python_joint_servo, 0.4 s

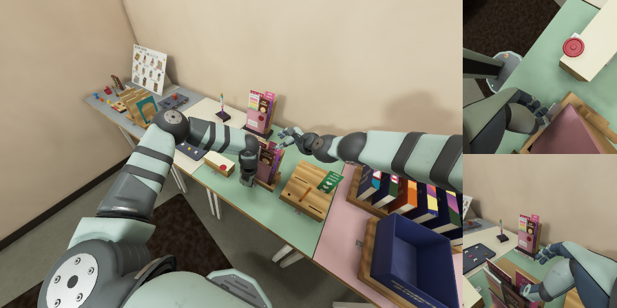R joints 134 10 36 101 7 12 22, 582 39 264, 9 66 -75, 100 -8 4, 50, tips 12 8 104, 20 70 105, 5 71 105, -9 34 55. L joints 101 20 60 93 58 -1 149, 538 116 59, 71 -16 -69, 67 -15 73, 2, tips 13 -33 104, 18 -48 105, 3 -48 106, -10 -39 84. Torso joints 738. Base. Camera 128 31 672, 61 26 -75, 39 -92 0
right.servo_j([2.337, 0.170, 0.625, 1.770, 0.119, 0.205, 0.379])
right.gripper.move(0.050)
right.move_thumb(0.012, 0.008, 0.104)
right.move_index(0.020, 0.070, 0.105)
right.move_middle(0.005, 0.071, 0.105)
right.move_ring(-0.009, 0.034, 0.055)
left.servo_j([1.771, 0.356, 1.043, 1.615, 1.019, -0.021, 2.603])
left.gripper.move(0.002)
left.move_thumb(0.013, -0.033, 0.104)
left.move_index(0.018, -0.048, 0.105)
left.move_middle(0.003, -0.048, 0.106)
left.move_ring(-0.010, -0.039, 0.084)
torso.move(0.738)
base.move(0.000, 0.000, 0.000)

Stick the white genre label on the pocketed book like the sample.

left.gripper.move(0.000)
left.move_thumb(0.015, -0.044, 0.100)
left.move_index(0.018, -0.043, 0.103)
left.move_middle(0.003, -0.042, 0.103)
left.move_ring(-0.009, -0.036, 0.084)
